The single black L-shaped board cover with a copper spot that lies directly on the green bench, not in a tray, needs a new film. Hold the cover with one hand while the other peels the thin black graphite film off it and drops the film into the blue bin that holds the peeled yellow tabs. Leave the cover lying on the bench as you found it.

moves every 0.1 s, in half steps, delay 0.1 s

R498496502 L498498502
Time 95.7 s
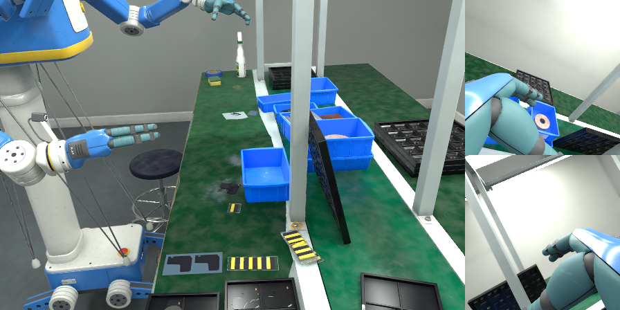C527 R446579434569516571571466439096t515488623i521606624m504606625e329553450 L496547592520538410405486473096t515512623i521394624m504394625e393555667

hold
B501499499
B504491493
B510476482
R500502494 B516461471
B520452465
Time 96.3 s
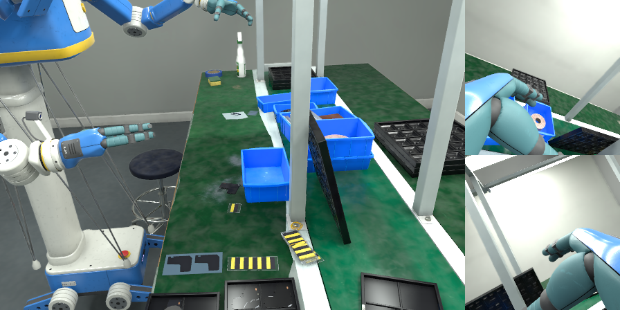C527 R444577429571516568569465437096t515488623i521606624m504606625e329553447 L499547586517537409404486476096t515512623i521394624m504394625e398555662

R506514474 B521450463
L500496480 B519454466
B514467474
B507483486
hold
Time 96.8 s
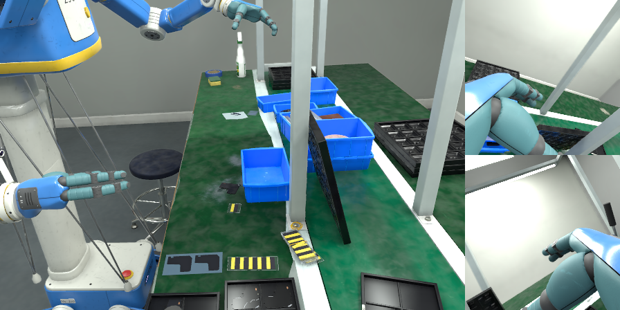C527 R441582390578515561562468428096t515488623i521606624m504606625e327553427 L513547539506540409402486487096t515512623i521394624m504394625e422555632

hold
hold
hold
hold
hold
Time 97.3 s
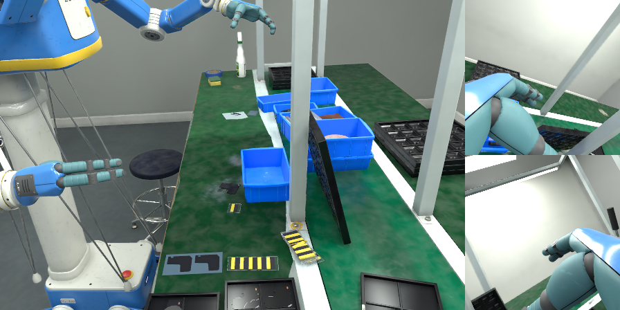C527 R440579396578516560562466429096t515488623i521606624m504606625e327553428 L513548546507538408402486487096t515512623i521394624m504394625e422555633

hold
hold
hold
hold
hold
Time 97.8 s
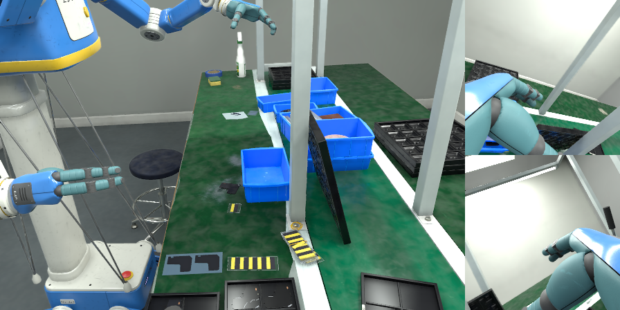C527 R440580394578516560562467429096t515488623i521606624m504606625e327553427 L512547543507539408402486487096t515512623i521394624m504394625e422555632

hold
R498506500e500508500 L498504500e500508500
R496518500e500520500 L496516498e500520500
R496532500e500534500 L496532500e500536500
R498542502e500544500 L498542502e498546500
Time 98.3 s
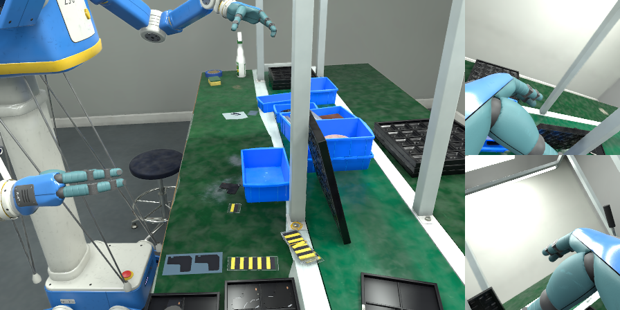C527 R440582394578516560562467429096t515488623i521606624m504606625e327555428 L513550543507539408402486487096t515512623i521394624m504394625e422556632

R500552502e504552500 L498554502e496552500
R500556502e504554502 L498556502e496552500
R498552502e502552500 L498552502e498550500
R496546502e500550500 L498546502e500550500
R498542500e500548500 L498544502e500548500
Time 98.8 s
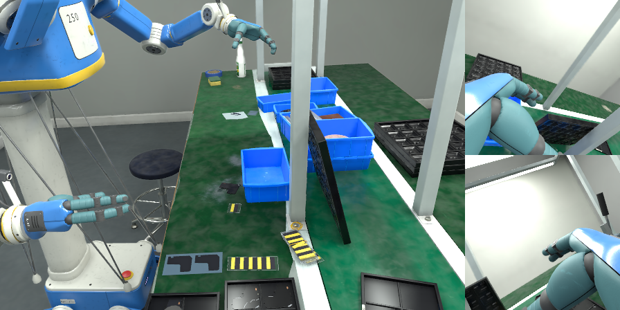C527 R440596394578516560562467429096t515488623i521606624m504606625e327569428 L513564544507538408402486487096t515512623i521394624m504394625e422570632

R498544500e500548500 L498544502e500548500
R498546502e500548500 L498544502e500548500
R498546502e500548500 L498546500e500548500
R498544502e500546500 L498544500e500548500
R498542500e500546500 L496544502e500546500
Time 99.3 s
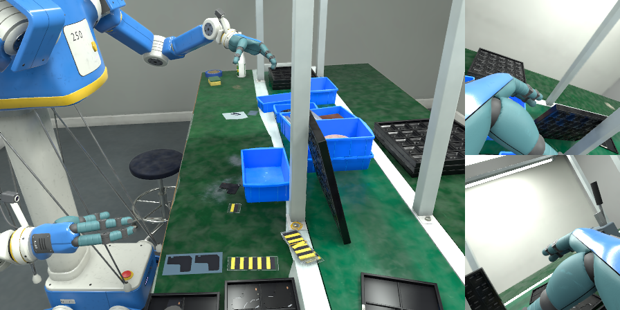C527 R440607394578516560562467429096t515488623i521606624m504606625e328580428 L513575543507538408402486487096t515512623i521394624m504394625e422581632

R498542502e500546500 L498540502e500546500
R498542502e500546500 L498542502e500546500
R498540502e498544500 L498540502e502544500
R498542500e500546498 L498542502e500546502
R498540500e498546498 L496540502e502546502
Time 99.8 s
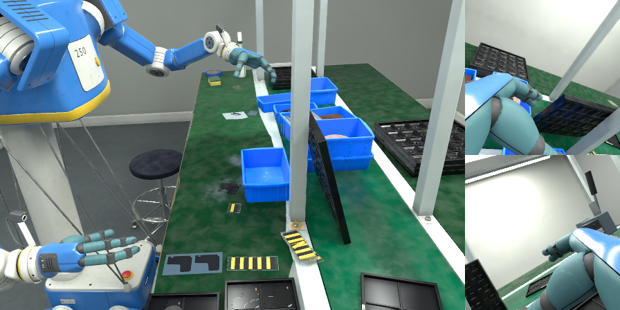C527 R440617394578516560562467429096t515488623i521606624m504606625e328589428 L513585544507538408402486487096t515512623i521394624m504394625e422590632

R498534502e496544498 L498534500e504544502
R498520502e496530498 L498522502e504532500
R498506502
hold
hold
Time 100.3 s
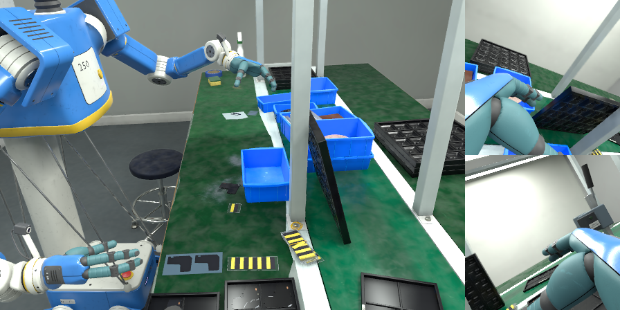C527 R440623394578516560562467429096t515488623i521606624m504606625e327597427 L513591544507538408402486487096t515512623i521394624m504394625e422598632

hold
L498500500
hold
hold
Rm500499500
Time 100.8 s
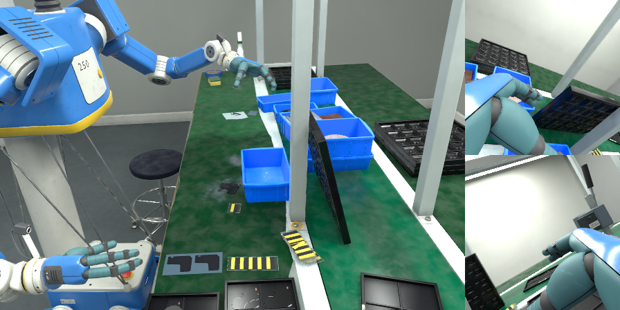C527 R440623394578516560562467429096t515488623i521606624m504606625e327597427 L513591544507538408402486487096t515512623i521394624m504394625e422599632

Ri498500500m500485500
Ri496500500m500453485
Ri495500500m501444465
Rm502456453
Ri498500500m502481463
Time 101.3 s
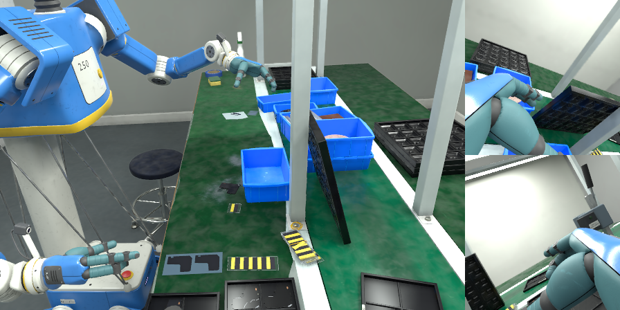C527 R440623394578516560562467429074t515488623i517605624m505549594e327597427 L513591544507538408402486487096t515512623i521394624m504394625e422599632

hold
hold
Rm500499498
hold
Lm500501500
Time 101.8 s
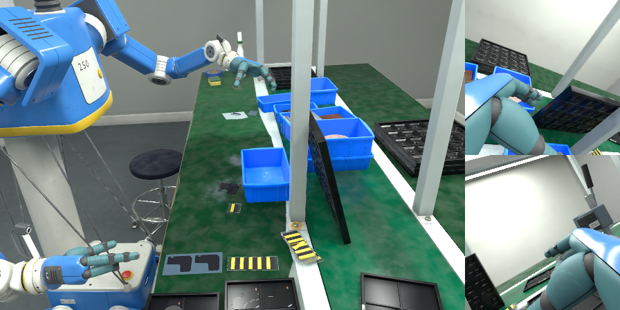C527 R440623394578516560562467429072t515488623i516605624m506544575e327597427 L513591544507538408402486487096t515512623i521394624m504394625e422599632

Li498500500m500515500
Li496500500m500547485
Li495500500m501556465
Lm502544453
Li498500500m502519463
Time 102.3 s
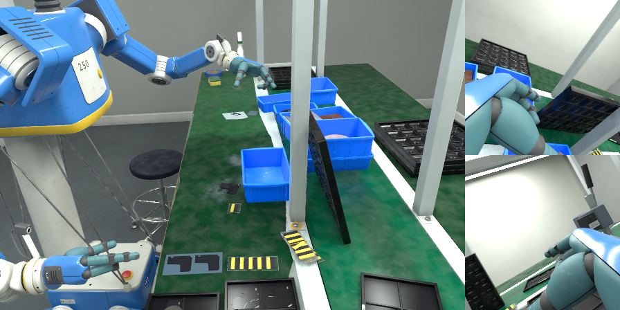C527 R440623394578516560562467429072t515488623i516605624m506543575e327597427 L513591544507538408402486487074t515512623i517395624m505451594e422599632

hold
hold
Lm500501498
R504498512498496500500t500511501i499489501 L494500502502500498500t500489501i499511501
R512500532494488500500t500512501 L486508500506502496500m500500499
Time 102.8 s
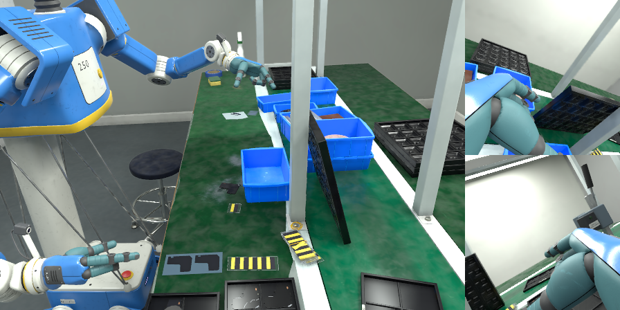C527 R440623394578516560562467429071t515488623i516605624m506543575e327597427 L513591544507538408402486487071t515512623i516395624m506456575e422599632

R526500556490478500500t500513501i500487501 L476516498512504496500t500487501i500513501
R536500578486468500500t500510496i500487490 L468524494518504494500t500490496i500512490
R543500592484462500500t500511490i500487486 L464528494522504492500t500489490i500513486
R543502596482460500500t501513483i501489483 L462532492522506490500t501487483i501511483
R541504594480460498500t500510486i501492490e540502466 L462530494522506492500t500490486i501510490
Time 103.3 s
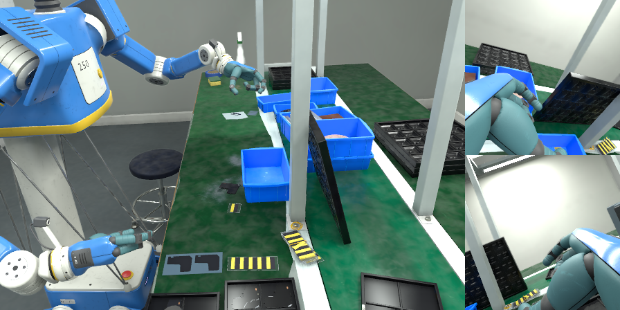C527 R448624413561523576577460450036t516511616i515580612m506543575e332596421 L506598542506551414401493489036t516489616i515420612m506456574e419599634

R541502592478462498500t500506491i501497495e546502466 L462530494522506492500t501488491i502510496
R541502588478462498500t500504496i500497499e550502466 L464530494522504492500t499497499i500501500
R539502586478462498500t500502499i500499500 L466530494520506492500t500492497i501506497m500500498
R537504584478462496500t500502500i501495500m500500499 L466530494520506492500t500497499i500503500m500500501
R537504582476464496500t500501500i500499500m500501500 L468528494520506492500m500500501
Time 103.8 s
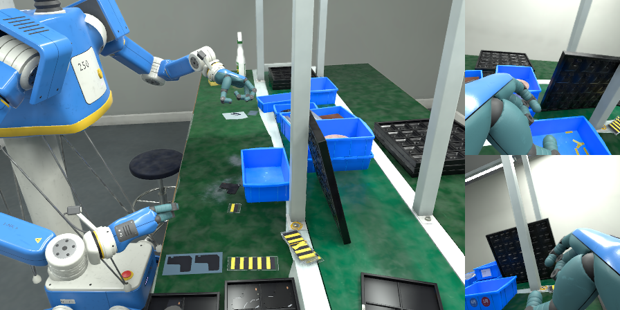C527 R457626434536536586586452484026t516518607i516574608m506543574e345596413 L498606541506565424400501493020t516478606i517430607m506456573e416600635

R535504580474466494500t500502499i500498499m500500499 L468528494520504492500t501499500i500501501m500500501
R536504578474466494500i499502500m500500501 L468530494520504492500i500501500
R534504578474466494500i500501500 L468530494520506492500t500494498i501507497m500500498
R534504576472466494500 L470530494520506492500t500499500i500501500m500500499
R532506574472468492500t500499500e574496480 L472528494520506492500i500498500m500500501
